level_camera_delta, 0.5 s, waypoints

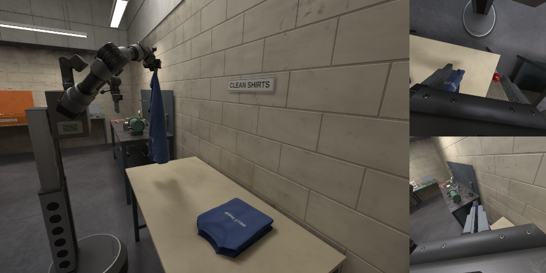R -351 -138 1396, -2 30 95, 100 1 2, 4. L -645 154 1377, 0 100 0, -49 0 87, 110. Base. Camera 722, 0 24 97, 100 -2 0

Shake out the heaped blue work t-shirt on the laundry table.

R500500500500500500502 L509500541488475495500
